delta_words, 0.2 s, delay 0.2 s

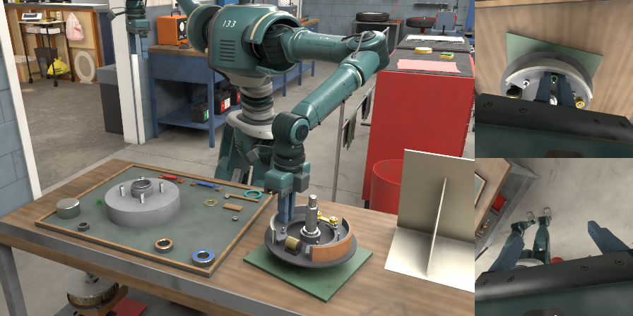R -358 256 1598, 0 100 0, -51 0 86, 110. L 109 498 849, 0 100 0, 65 0 76, 11. Base. Camera 1444, 0 39 92, 100 0 0

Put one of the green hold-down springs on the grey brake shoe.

R right 0 L down 1 open 10
